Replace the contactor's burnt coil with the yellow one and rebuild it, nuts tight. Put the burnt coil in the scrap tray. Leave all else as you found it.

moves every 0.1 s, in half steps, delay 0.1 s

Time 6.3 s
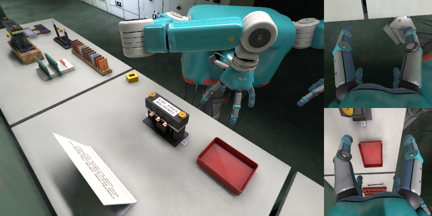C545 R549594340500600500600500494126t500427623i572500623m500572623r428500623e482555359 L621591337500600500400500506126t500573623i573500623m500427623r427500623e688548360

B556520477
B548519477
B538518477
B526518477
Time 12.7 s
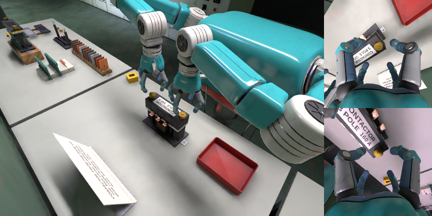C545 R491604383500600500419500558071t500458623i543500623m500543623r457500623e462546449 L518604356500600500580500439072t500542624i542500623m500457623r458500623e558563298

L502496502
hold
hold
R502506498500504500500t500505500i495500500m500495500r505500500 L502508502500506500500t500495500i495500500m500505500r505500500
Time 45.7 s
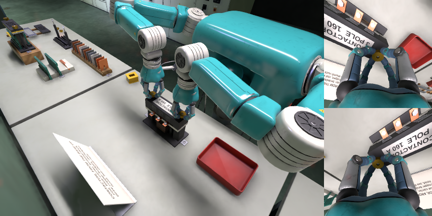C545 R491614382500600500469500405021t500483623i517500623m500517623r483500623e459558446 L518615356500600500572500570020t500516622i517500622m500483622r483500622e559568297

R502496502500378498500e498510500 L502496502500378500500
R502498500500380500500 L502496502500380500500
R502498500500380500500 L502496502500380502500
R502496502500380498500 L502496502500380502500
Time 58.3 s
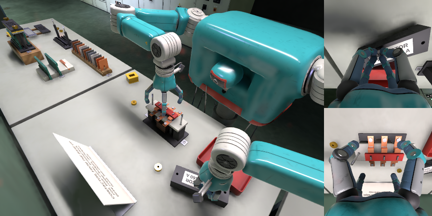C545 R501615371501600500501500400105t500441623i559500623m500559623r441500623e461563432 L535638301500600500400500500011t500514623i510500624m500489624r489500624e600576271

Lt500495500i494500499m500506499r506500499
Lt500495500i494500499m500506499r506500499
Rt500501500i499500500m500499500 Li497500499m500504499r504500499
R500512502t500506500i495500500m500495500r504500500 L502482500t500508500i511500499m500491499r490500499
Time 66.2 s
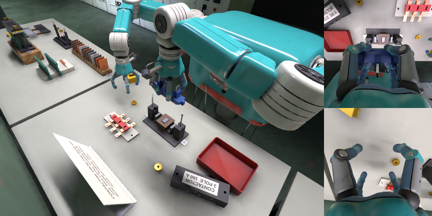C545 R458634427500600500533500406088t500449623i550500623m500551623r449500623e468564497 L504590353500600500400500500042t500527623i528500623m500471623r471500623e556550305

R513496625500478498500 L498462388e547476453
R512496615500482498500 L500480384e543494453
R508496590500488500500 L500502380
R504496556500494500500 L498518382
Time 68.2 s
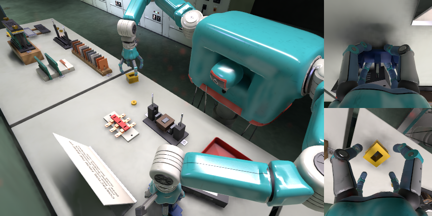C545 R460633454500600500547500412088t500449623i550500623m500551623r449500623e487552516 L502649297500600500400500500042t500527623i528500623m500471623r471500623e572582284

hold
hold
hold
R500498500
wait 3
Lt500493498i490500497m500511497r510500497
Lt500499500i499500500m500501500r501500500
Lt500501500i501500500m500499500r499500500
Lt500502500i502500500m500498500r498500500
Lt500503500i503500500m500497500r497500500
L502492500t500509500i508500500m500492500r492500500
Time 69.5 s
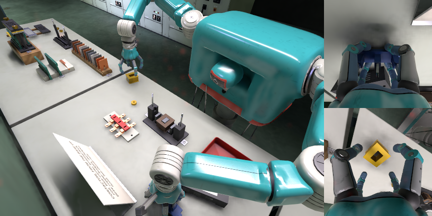C545 R460633454500600500547500412088t500449623i550500623m500551623r449500623e487552516 L502649297500600500400500500047t500530623i530500623m500469623r468500623e572582284

L502472500t500519499i518500499m500482499r482500499
L500446502t500523499i523500499m500477499r476500499
L500426504t500523500i524500500m500477500r476500500
L503418510i516500500m500485500r486500500
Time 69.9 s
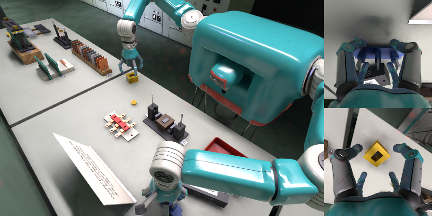C545 R460633454500600500547500412088t500449623i550500623m500551623r449500623e487552516 L502642297500600500400500500086t500550623i548500623m500451623r449500623e573577284

L503424538500498500500t500507500
L503432566500496500500
L502434590500494500500
L503434604500494500500
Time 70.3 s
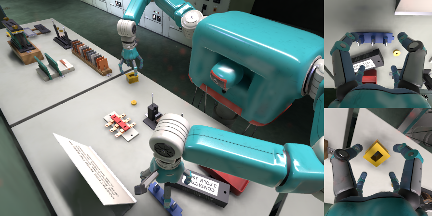C545 R460633454500600500547500412088t500449623i550500623m500551623r449500623e487552516 L502626307500600500400500498107t500560623i560500623m500440623r440500623e571569285

L504440610500494500500
L504444612500494500500
L504450614500492500500
L504456618500492500500
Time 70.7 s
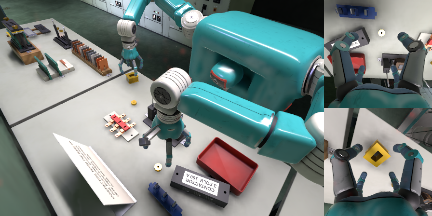C545 R460633454500600500547500412088t500449623i550500623m500551623r449500623e487552516 L503614330500600499400500493107t500561623i560500623m500440623r440500623e563562293

L504468620502492500500
L504482620502494500500
L502510612500494500500
L501538600500494500500
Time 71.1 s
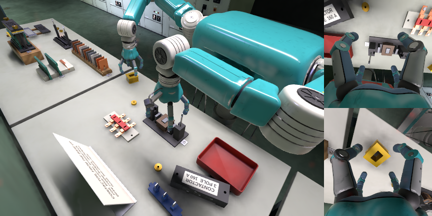C545 R460633454500600500547500412088t500449623i550500623m500551623r449500623e487552516 L504608356500600500401500488107t500561623i560500623m500440623r440500623e553559306

L503568572500494500500
L503586540
L501576516
L500554504
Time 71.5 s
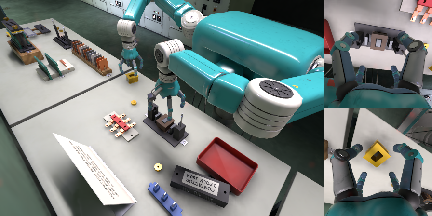C545 R460633454500600500547500412088t500449623i550500623m500551623r449500623e487552516 L504624369500600499401500485107t500561623i560500623m500440623r440500623e548567313

R500498502 L500526500
hold
L502498500
hold
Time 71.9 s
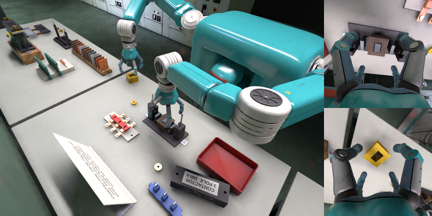C545 R460633455500600500547500412088t500449623i550500623m500551623r449500623e487552516 L504629369500600500401500485107t500561623i560500623m500440623r440500623e548569312

R502500500t500504500i496500500m500496500r504500500 L502500500t500494500i496500500m500504500r505500500
R500516500t500505500i495500500m500495500r505500500 L502518500i495500500
R496532502m500495500 L502536500i495500500m500504500r506500500
R494534502t500503500i495500500m500495500r505500500 L502540500t500498500i495500500m500505500r506500500
R498530502t500504500i495500500m500495500r505500500 L502534502i495500500r506500500
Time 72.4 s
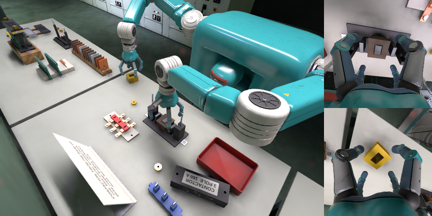C545 R459638455500600500547500412079t500454623i546500623m500546623r453500623e485554515 L504635369500600500401500485098t500555623i556500623m500443623r445500623e548573312

R500522500t500504500i495500500m500495500r505500500 L502528502t500499500i495500500m500505500r506500500
R502516500t500505500i495500500m500495500r505500500 L500518500t500498500i495500500m500505500r506500500
R502508500t500505500i495500500m500495500r505500500 L500508500t500497500i495500500m500505500r506500500
Rt500505500i495500500m500495500r505500500 Lt500496500i495500500m500505500r505500500
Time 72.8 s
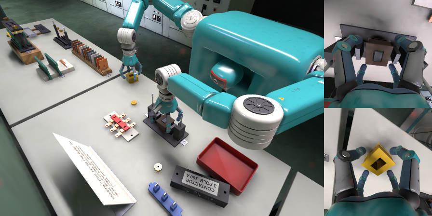C545 R459643455500600500547500412069t500459623i540500623m500541623r459500623e483556514 L504640369500600500401500485091t500553623i550500623m500449623r452500623e548576313

Rt500505500i495500500m500495500r505500500 L502498500t500496500i495500500m500505500r505500500
Rt500505500i495500500m500495500r505500500 Lt500496500i495500500m500505500r505500500
Rt500505500i495500500m500495500r505500500 Lt500496500i495500500m500505500r505500500
Rt500505500i495500500m500495500r505500500 Lt500496500i495500500m500505500r505500500
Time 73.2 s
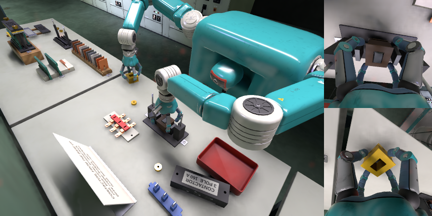C545 R459643455500600500547500412058t500465623i535500623m500536623r464500623e483556514 L504640369500600500401500485081t500549623i544500623m500455623r458500623e548576313

Rt500505500i494500500m500495500r505500500 Lt500496500i495500500m500505500r505500500
Rt500505500i499500500m500495500r502500500 Lt500495500i495500500m500505500r505500500
Rt500505500m500499500r500500499 Lt500495500i495500500m500505500r505500500
Rt500503499i494500498m500495498r506500498 Lt500495500i495500500m500500499r499500500
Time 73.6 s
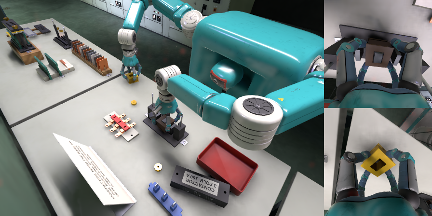C545 R459643455500600500547500412049t500469623i533500624m500532624r466500624e483556514 L504640369500600500401500485071t500543623i539500623m500459623r462500623e548576313

Rt500506498i487500496m500489497r512500497 Lt500495500i499500500m500499500r499500500
Rt500508497i483500495m500484495r516500496 Lt500495500
Rm500486496 Lt500499500i499500500m500501500r501500500
Rt500508497i486500496 Lt500497499i492500499m500507499r507500499
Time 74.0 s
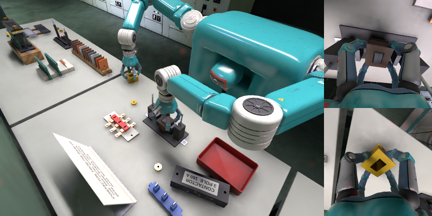C545 R459643455500600500547500412046t500471623i531500623m500530623r468500623e483556514 L504640369500600500401500485067t500539623i538500623m500459623r462500623e548576313

Lt500493498i487500497m500513498r512500498
Lt500490498i485500496m500515497r514500497
hold
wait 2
R500494502
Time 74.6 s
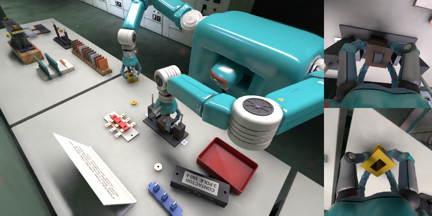C545 R459643455500600500547500412046t500471623i531500623m500530623r468500623e483556514 L504641369500600500401500484062t500537623i535500623m500461623r465500623e548576313

hold
hold
hold
R507472491 L502478502
R514446477500498500500 L502460502
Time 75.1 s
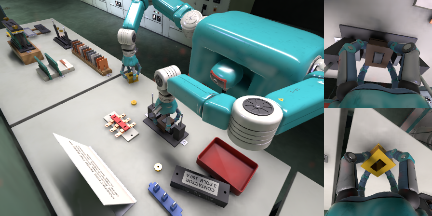C545 R459643455500600501547500412046t500471623i531500623m500530623r468500623e484556514 L504640369500600500401500484062t500537623i535500623m500461623r465500623e548575312

R527428450500496500500 L502444502
R541422427500494500500 L502440502
R546422413500492500500 L500424502
R546428407500490500500 L502410502
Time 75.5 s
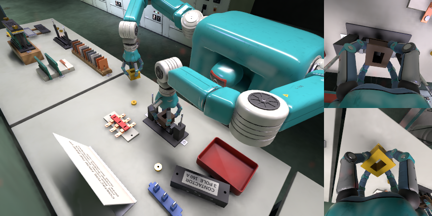C545 R465628442500600500550500413046t500471623i531500623m500530623r468500623e478556509 L504630369500600500401500484056t500535623i532500622m500465622r467500622e548568312

R549432402500490500500e436510420 L506396498500502500500t500492499i489500498m501509499r512500497
R551436400500490500500 L513390491
R553440402500490500500 L532398474500504500500t500493498m501509498
R557444402498488500500 L551416458500506500500i489500497
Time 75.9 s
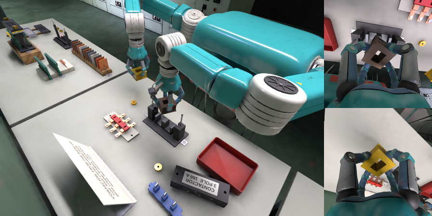C545 R476615421500600501557500418046t500471623i531500623m500530623r468500623e465558489 L506608368500600500401500485051t500532623i530500622m500467623r469500622e552557309

R559450400498488500500 L572450441500506500500
R557454398500490500500 L585482428500506498500m501509498
R559460394500490500500 L589510424500506498500
R559468392500490500500e499484364 L589528426500508498500
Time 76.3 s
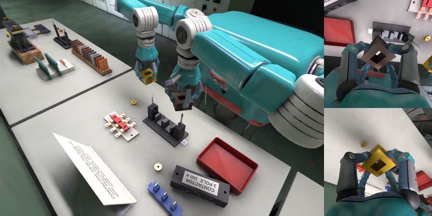C545 R488605399500600500563500422046t500471623i531500623m500530623r468500623e458557461 L521601354500600500400500490050t500531622i529500622m500468622r470500622e565555293

R559484394500490500500e513488365 L585542430500508500500
R559502396498490500500e520500376 L582552432500508500500
R550534410498492500500e521520396 L578564435500506498500
R538562433498494500500e517534425 L570570441500506498500m501510498r510501497
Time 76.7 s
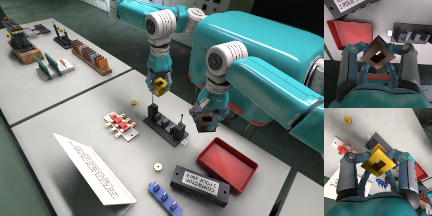C545 R500604376501600500569500427046t500471623i531500623m500530623r468500623e462557434 L539611338500600500400500496050t500531622i529500622m500468623r470500622e583562278

R522588464498496500500 L559574452500506500500i489501497m501510498r510501497
R509598487498496500500 L546572465500504500500i489501497m501510497r510501497
R504580502 L529556480
R502552504 L513536491
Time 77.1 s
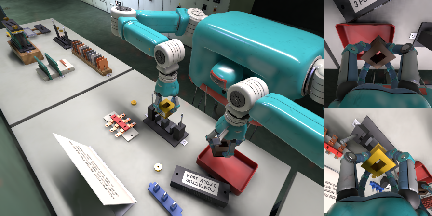C545 R504623368500600500571500429046t500471623i531500623m500530623r468500623e462568428 L550628328500600500400500499050t500531622i529500623m500468623r470500622e596572272

R500524504 L506516498i489501496m501509497r510501497
Li489501496m501509497r510501497
Li489501496m501509497r510501496
Li489501497m501509498r511501497
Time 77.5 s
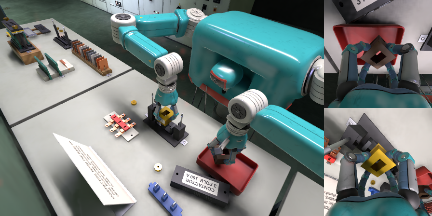C545 R504629369500600500571500429046t500471623i531500623m500530623r468500623e462570428 L551632328500600500400500499050t500532622i529500622m500468623r470500622e597573272

R502494500 Li490501497m501509498r511502497
L500500502500502500500i490501497m501509497r510502497
L502504504i489502497m501509497r510502497
L502506504i489502497m501509497r510502497
L502506504i489502497m501509498r511502497
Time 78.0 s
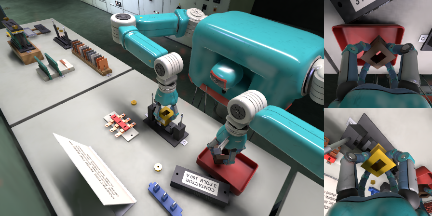C545 R504629368500600500571500429046t500471623i531500623m500530623r468500623e462570428 L551633328500600500400500500050t500532622i529500623m500468623r470500622e597574272

L502506502i489502497m501509498r511502497
L502506502i489502496m501509497r510502497
L502506502i489502496m501509497r510502497
R502496502 L502506504i489502496m501509497r510502497
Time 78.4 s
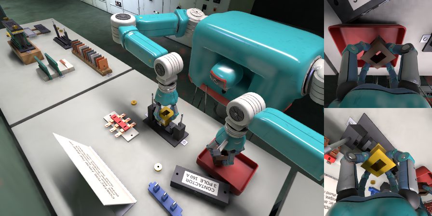C545 R504629368500600500571500429046t500471623i531500623m500530623r468500623e462570428 L551635328500600500400500500050t500532622i529500623m500468623r470500622e597576272

R504500502 L502506504i489502497m501509498r510502497
R504504500 L502506502500502500500i489502497m501509498r510502497
R504506500 L502506502i489502497m501509498r510502497
R502506502 L502506502i489502496m501509497r510502497
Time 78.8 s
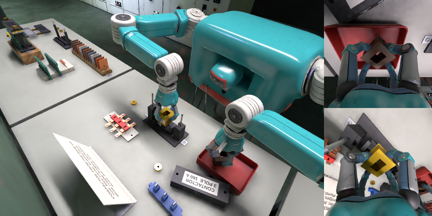C545 R504630368500600500571500429046t500471623i531500623m500530623r468500623e462571427 L551637328500600500400500501050t500532622i529500623m500468623r470500622e596577272

R502506502 L502506502i489502496m501509497r510502497
R502506502 L502506502i489502496m501509497r510502497
R502506502 L502508502i489502496m501509497r510502497
R500506502 L502508502i489502497m501509498r510503497
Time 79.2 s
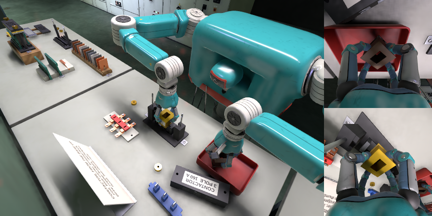C545 R504632368500600500571500429046t500471623i531500623m500530623r468500623e462573427 L552640328500600500400500501050t500532622i529500622m500468623r470500622e596579272

R500506502i486501496m499486495r514501496 L502506502i489502497m501509498r510503497
R502506500i486501496r514501496 L502506502i489502497m501509498r510503497
R502506500i486501496r514501496 L500506500i489502496m501509497r510503497
R502506502i486501496r514501496 L500506500i489503496m502509497r510503497
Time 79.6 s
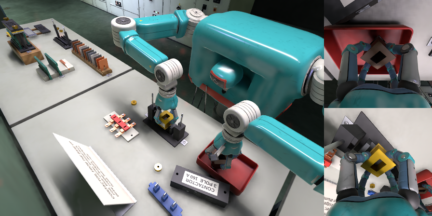C545 R504635368500600500571500429046t500471623i531500623m500530623r468500623e462574427 L552642329500600500400500501050t500532622i529500623m500468623r470500622e596581272

R502506502i486501496r514501496 Li489503496m502509497r510503497
R502506502i486501496r514501496 Li489503496m502508497r510503497
R502502502i486501496r514501496 Li489503497m502508498r510503497
R502498502i486501496r514501496 Li489503497m502508498r510503497
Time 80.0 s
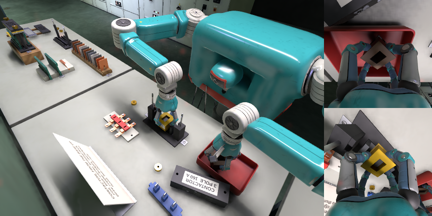C545 R504637368500600500571500429046t500471623i531500623m500530623r468500623e462575427 L551643328500600500400500501050t500532622i529500622m500468622r470500622e596581272

Ri486501496r514501496 L502496502i489503497m502508498r510503497
Ri486501496r514501496 Li489503496m502509497r510503497
R502498502t500506498i489501497m500489497r512501497 L502502502t500495499i491502497m501507498r508502498
Rt500502499i496500499m500496499r504500499 L502500502t500498499i496501499m500503499r503501499
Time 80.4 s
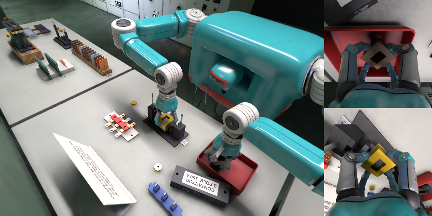C545 R504637368500600500571500429046t500471623i531500623m500530623r468500623e462575427 L551644328500600500400500501050t500532622i529500622m500468622r470500622e596582272

R502496500t500499500i501500500m500501500r499500500 Lt500501500i501500500m500499500r499500500
Rt500498500i502500500m500502500r498500500 Lt500502500i502500500m500498500r498500500
Rt500497500i503500500m500504500r497500500 L502496500t500503500i503500500m500496500r497500500
Rt500496500i504500500m500505500r496500500 L502496500t500504500i504500500m500495500r496500500
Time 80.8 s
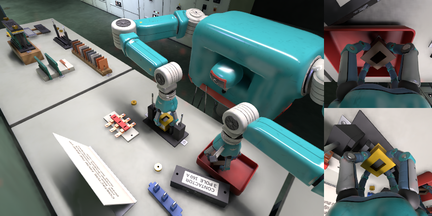C545 R504637368500600500571500429048t500469623i533500623m500530623r466500623e462576427 L552644329500600500400500501055t500534622i531500622m500466622r468500622e596581272

R502492502t500491500i507500500m500511500r493500500 L502494500t500511501i513500501m500489501r487500501
R502472502t500490501m500513501r496500500 L502478502i513500501
R500444502t500489501i504500500m500514501 L500456500
R500412502500502500500t500495500m500506500 L490452495t500503500m500496500r495500500
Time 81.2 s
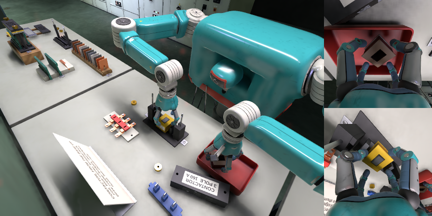C545 R504631368500600500571500429068t500459623i539500623m500541623r461500623e462572427 L551639328500600500400500501075t500544623i543500624m500456623r457500623e596579272

R496388500500506500500t500500499m500499500 L473462484e494468500
R482388501500516500500t500502500 L446474466
R462404505502524500500t500502500e500440524 L422480449
R432444507502532500500 L406486440
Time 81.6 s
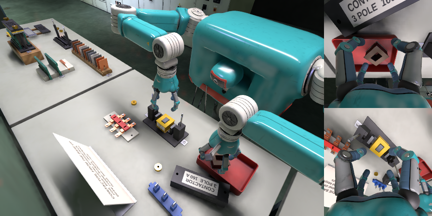C545 R500609369500600500563500422068t500460623i540500623m500541623r461500623e462559430 L541633321500600500400500501078t500545623i545500623m500455623r455500623e594574273

R408484508500538500500 L399490437
R397526511500542500500 L397492435
R393552511500546502500 L399494435
R397568511500548502500 L404496438
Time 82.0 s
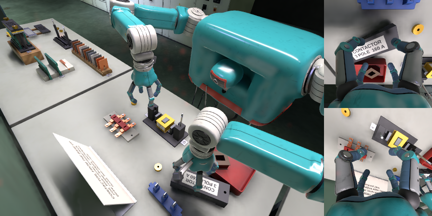C545 R479613371501600500536500407067t500460623i540500623m500540623r461500623e459562440 L519632307501600501400501501078t500545623i545500623m500454623r454500623e584574277

R403574511500546502500 L410496442
R408576510500540500500 L431496455
R418572508500534500500 L456496469498498502500
R440556506498524502500 L479496485
